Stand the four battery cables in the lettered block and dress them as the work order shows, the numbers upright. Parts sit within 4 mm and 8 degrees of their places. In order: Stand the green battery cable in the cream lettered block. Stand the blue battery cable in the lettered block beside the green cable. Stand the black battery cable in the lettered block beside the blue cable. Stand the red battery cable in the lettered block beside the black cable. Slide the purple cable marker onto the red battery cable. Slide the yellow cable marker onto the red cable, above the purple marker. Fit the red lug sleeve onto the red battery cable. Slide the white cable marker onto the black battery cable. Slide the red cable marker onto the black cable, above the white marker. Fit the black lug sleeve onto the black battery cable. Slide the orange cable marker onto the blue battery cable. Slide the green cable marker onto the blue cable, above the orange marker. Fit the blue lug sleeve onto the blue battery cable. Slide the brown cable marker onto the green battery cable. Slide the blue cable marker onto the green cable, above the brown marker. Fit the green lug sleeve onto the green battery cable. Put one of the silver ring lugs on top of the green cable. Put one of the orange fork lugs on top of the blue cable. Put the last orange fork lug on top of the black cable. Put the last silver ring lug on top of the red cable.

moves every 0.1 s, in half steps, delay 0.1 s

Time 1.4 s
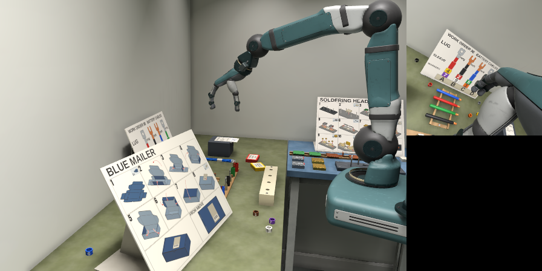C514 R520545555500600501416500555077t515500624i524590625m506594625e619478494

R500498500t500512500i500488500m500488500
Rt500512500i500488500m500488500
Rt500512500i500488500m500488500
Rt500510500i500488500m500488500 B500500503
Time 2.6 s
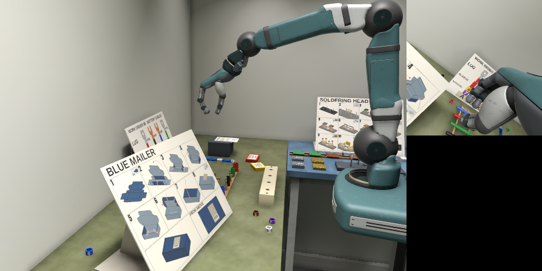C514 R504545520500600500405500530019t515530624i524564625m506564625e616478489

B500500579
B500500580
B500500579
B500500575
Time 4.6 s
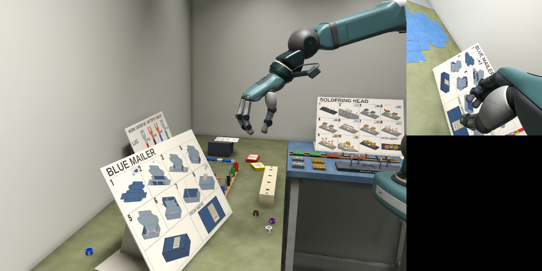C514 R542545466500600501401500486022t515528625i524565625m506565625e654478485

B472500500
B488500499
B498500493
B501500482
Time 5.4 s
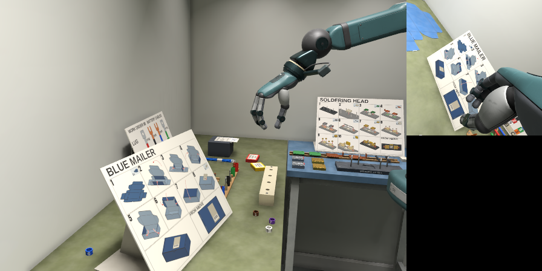C514 R545545488500600501400500501022t515528625i524565625m506565625e661478489

B500500427
B500500424
B500500423
B500500426
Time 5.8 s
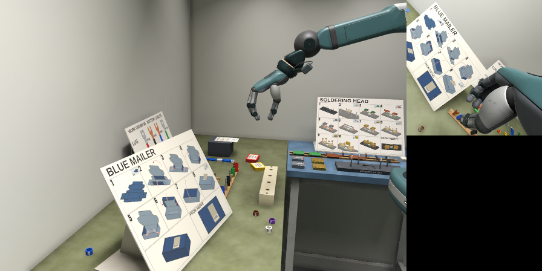C514 R547545515500600501402500520022t515528625i524565625m506565625e662478494

B500500431
B500500439
B500500449
B500500461
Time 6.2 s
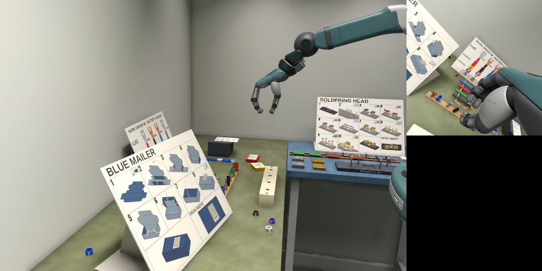C514 R554545539500600501407500538022t515528625i524565625m506565625e663478497

B500500475
R500500498
hold
hold
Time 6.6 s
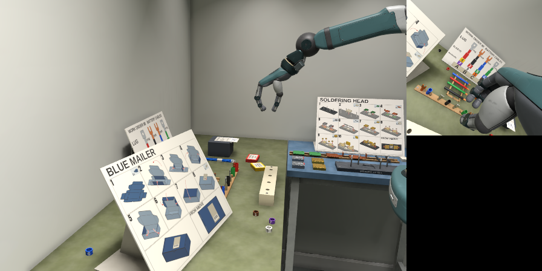C514 R557545544500600501409500542022t515528625i524565625m506565625e663478498

hold
hold
R489514507
R474528515502498500500
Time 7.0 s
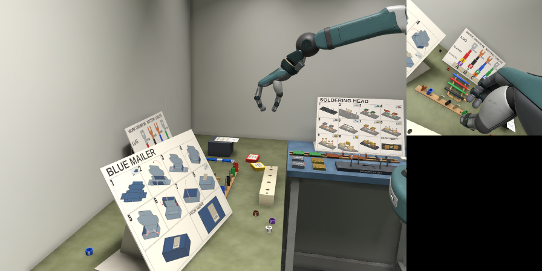C514 R555547545500600501409500542022t515528625i524565625m506565625e662478499

R456548527504498500500
R446560534504496500500
R439568537506496501500
R437572539506494503500
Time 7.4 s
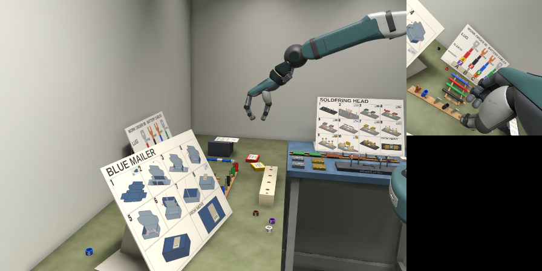C514 R545558551500600503408499539022t515528625i524565625m506565625e650480505

R437572539508494503500
R437570539508494503500
R437572539508494503500
R435572539508494503500
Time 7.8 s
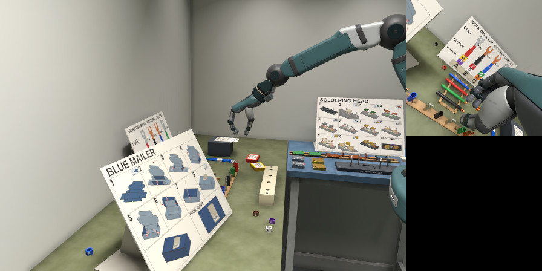C514 R530575560499600509406496535022t515528625i524565625m506565625e634487513

R435572541508492503500
R435570541510492503500
R437570539510494503500
R437572539508494503500
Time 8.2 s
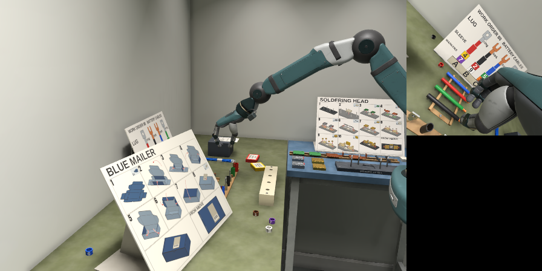C514 R517590569497599514405493530022t515528625i524565625m506565625e619498520

R435572539508494503500
R435572539508494503500
R439568535508494503500
R446566532506496503500
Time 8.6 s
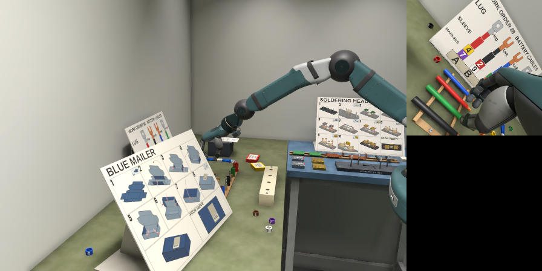C514 R505603576496598519404491526022t515528625i524565625m506565625e607514527

R463556522504496500500
R482542512
R494520503502498502500
R498506500
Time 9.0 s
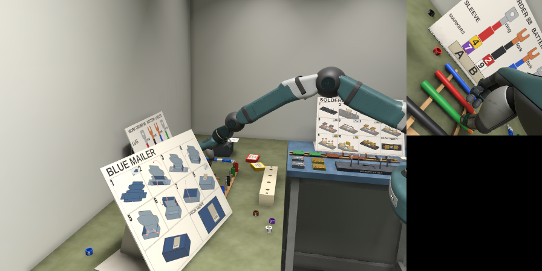C514 R500612579496598521403491524022t515528625i524565625m506565625e602523529

hold
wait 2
R500500500500500500500
R500510500
R502530500
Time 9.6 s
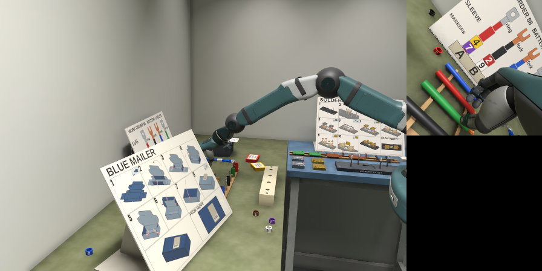C514 R500612579495598521403490524022t515528625i524565625m506565625e601523529

R502544500t500506500i500495500m500495500
R502548500
R500534500i500495500m500494500
R500518500t500505500i500495500m500494500
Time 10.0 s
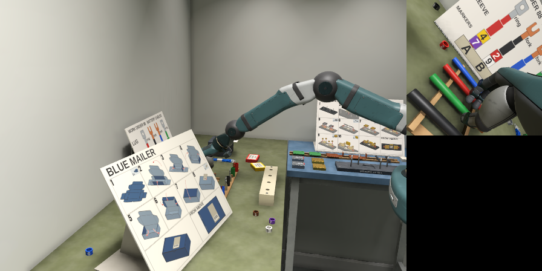C514 R500621579496598521403490524013t515533625i524561625m506560626e600528530

Rt500501500i500495500m500494500
Ri500495500m500500499
Rt500505498i500499499m500498498
Rt501511497i499498499m500496498
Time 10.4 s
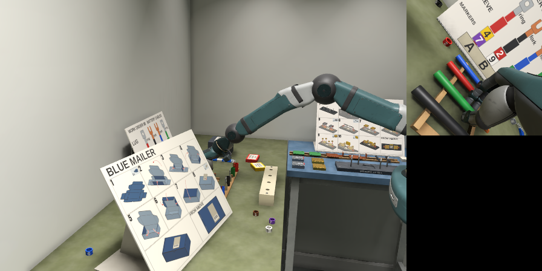C514 R500622579495598521403490524010t515532625i524557626m506558626e599528531

Rt501514496i499496498m500494498
Rt501514496i499494498m500493497
Rt501513496
R500488500t501512496i499495498
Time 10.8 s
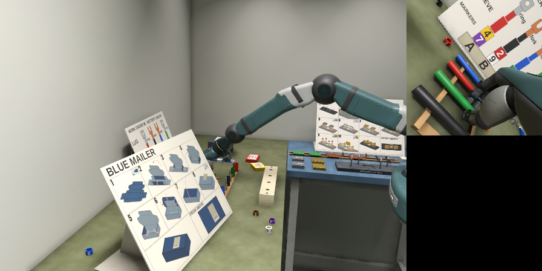C514 R500622579495598521403490524008t515535624i524557625m507558625e599528531

R500470500502500502500t501511497m499494498
R506448499508494503500
R516432498520486504500t501510497
R529430497527482507500i499496499m500495498
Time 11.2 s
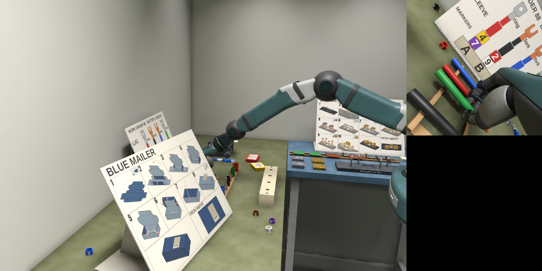C514 R502612579492596527403487519008t515534625i524557625m506557626e603521529

R540438499529482508500
R548450500531482508500
R552462500531484508500
R554470500532486506500
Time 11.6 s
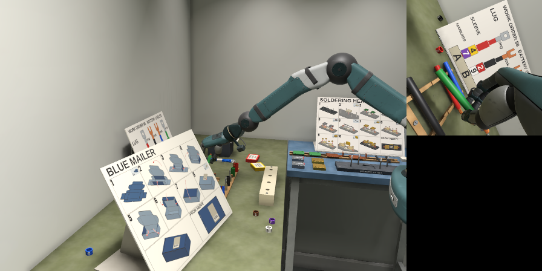C514 R511601579482587546402478502008t516535625i524558626m507557626e611507525

R556476503534486504500
R556482503534488504500
R556486501534490504500
R556490501536490504500
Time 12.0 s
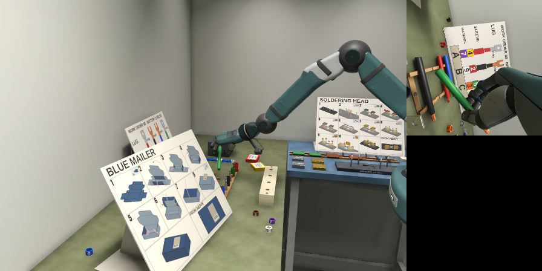C514 R521597580475574562404476489008t516534625i524558626m507557626e618500523

R556492503536492504500
R556494505536494504500
R556496505536494502500
R556496503538496503500
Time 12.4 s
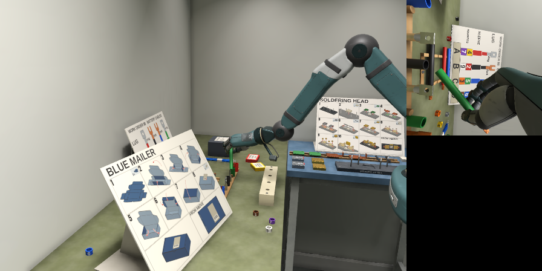C514 R533594581468552579405478476008t516534625i524558626m507557626e622497523

R556496503536498502500
R556498505536498502500
R556498507538500501500
R558498505538502501500t499509497
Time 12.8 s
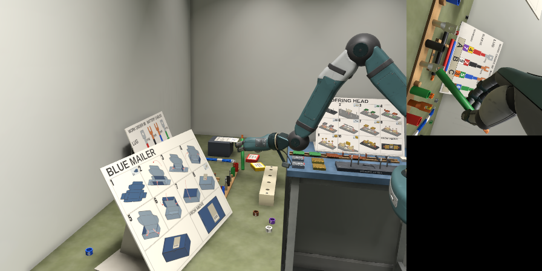C514 R545592582466529589406484469008t516535625i524558626m507557626e622498525

R560496505536504500500
R562496507536506500500
R562496507536506500500
R564496508536508500500
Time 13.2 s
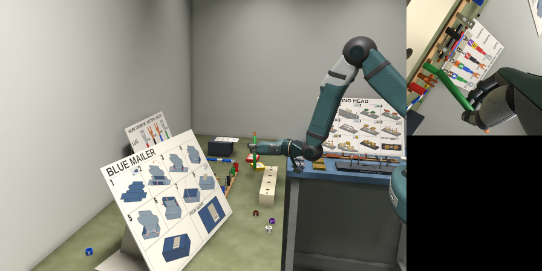C514 R556591582468507594405491469008t515534625i524557625m507557626e621501529

R568498508536510500500
R558506507530510500500
R542520505522508499500
R524520505514506500500
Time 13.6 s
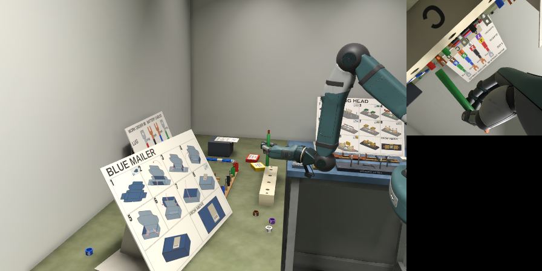C514 R568590583474486595404499473008t515534624i524557625m507557626e618507535

R510512503
R502502502502502500500
hold
hold
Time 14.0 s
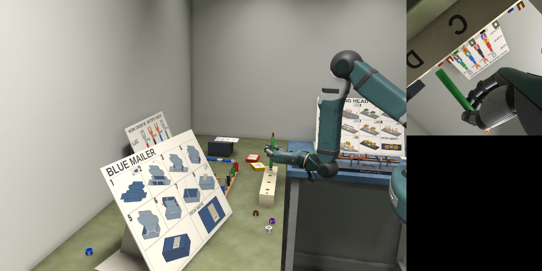C514 R570592584475481595403500475008t515534624i524557625m507557626e616510537

R500500500500500500500
hold
R500504500502500498500
R500508500504500498500
R500510500504500498500
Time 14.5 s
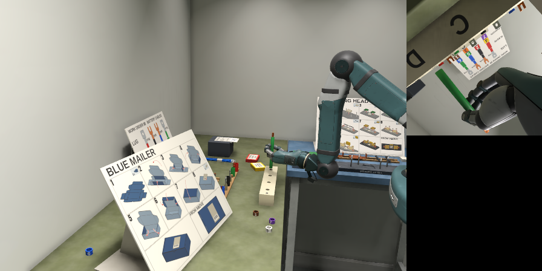C514 R570593584476479595403501475008t515534624i524557625m507557626e616511537

R500510500504500497500
R502508500
R502508500
R500510500500500500500
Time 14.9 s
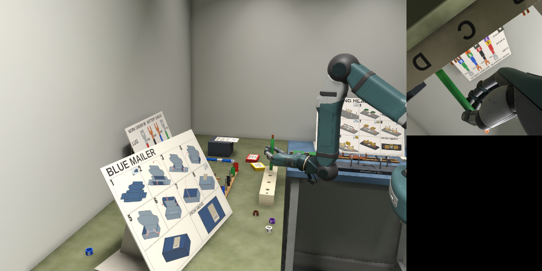C514 R570595584476478594403503476008t515534624i524557625m507557626e615513538

R500510500
hold
hold
hold
R500514500
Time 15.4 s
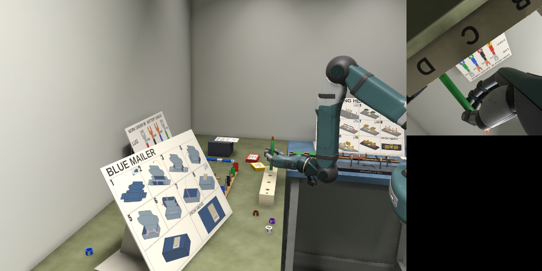C514 R570596584476478594403503476008t515534624i524557625m507557626e614514539

R500528500t500507498i499497499m500497499
R500534500t500502500i500499500m500499500
R500528500t500499500i500501500m500501500
R500516500t500497500i500503500m500503500
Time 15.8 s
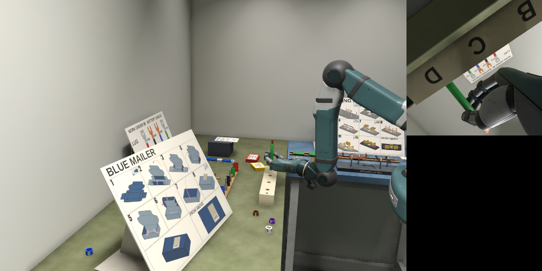C514 R570602584476478594403503476010t515533625i524558626m507558626e611520541

R500506500t500495500i500505500m500505500
Rt500494500i500507500m500508500
Rt500497500i500505500m500505500
hold
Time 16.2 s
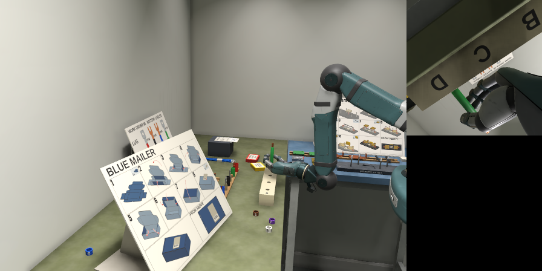C514 R570603584476478594403503476021t515528625i524564626m507564626e611521541

hold
R500478500
R500454500
R500426500
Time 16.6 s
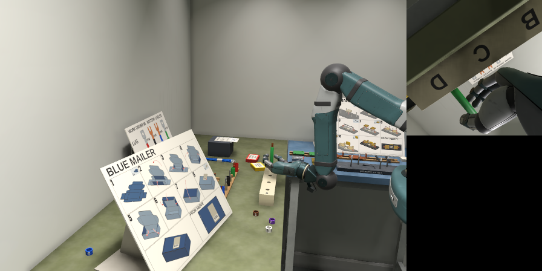C514 R570598584476478594403503476022t515528625i524565626m507565626e613516539

R500406500498500502500
R494392501486498502500
R486394500473496503500
R462414499465492504500
